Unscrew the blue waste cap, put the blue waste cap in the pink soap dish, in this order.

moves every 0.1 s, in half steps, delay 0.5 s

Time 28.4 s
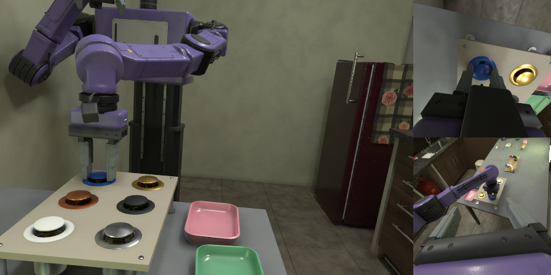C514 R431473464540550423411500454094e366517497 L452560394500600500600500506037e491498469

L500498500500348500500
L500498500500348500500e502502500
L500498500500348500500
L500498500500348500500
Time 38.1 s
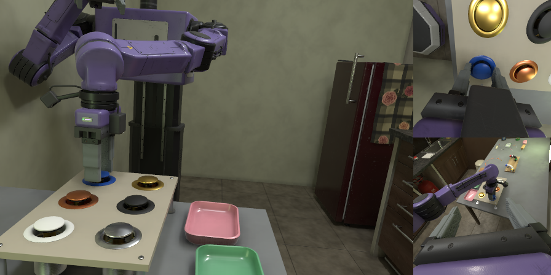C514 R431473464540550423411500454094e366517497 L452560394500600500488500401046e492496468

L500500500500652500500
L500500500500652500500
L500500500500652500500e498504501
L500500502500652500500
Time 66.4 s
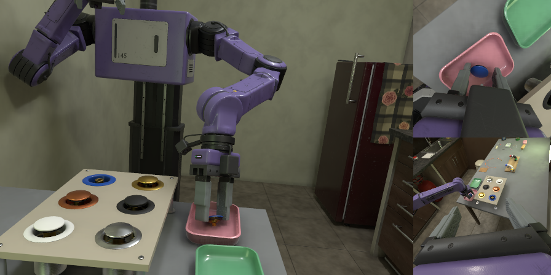C514 R431473464540550423411500454094e366517497 L509575390501594465427477436048e544507483

L499410512
L500442508
hold
hold
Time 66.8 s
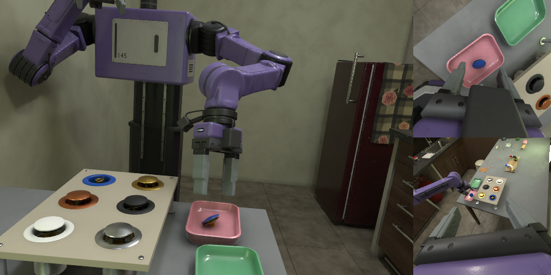C514 R431473464540550423411500454094e366517497 L509561392501593464427476436077e548503485

hold
hold
hold
hold
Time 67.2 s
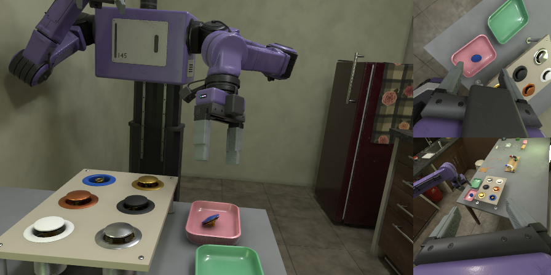C514 R431473465540550423411500454094e366517497 L509547393501593464427476436076e551498485

hold
hold
hold
hold
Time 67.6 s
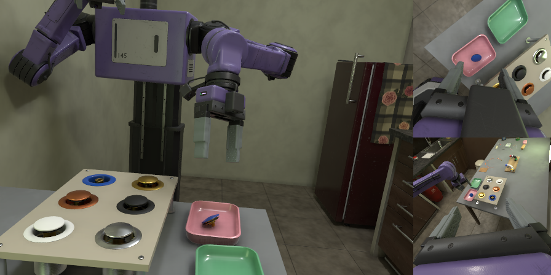C514 R431473464540550423411500454094e366517497 L509547393501593464427476436076e551497485

hold
hold
hold
hold
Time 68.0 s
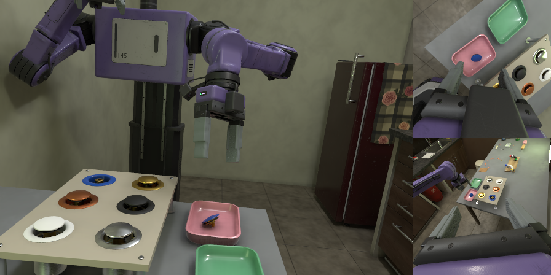C514 R431473464540550423411500454094e366517497 L509547393501593464427476436076e551497485

done
